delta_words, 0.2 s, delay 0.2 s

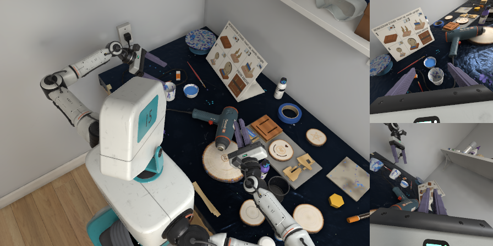R 206 944 679, -10 0 99, 81 -58 8, 12. L -107 1031 1037, 78 63 4, -2 10 -99, 108. Base. Camera 1197, 0 81 59, 100 0 0

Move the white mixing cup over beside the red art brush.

R right 36 down 50 near 8 tipaway 3 cw 23 tipleft 11 L left 18 down 54 near 1 tipnear 5 cw 4 tipleft 10 B500500500
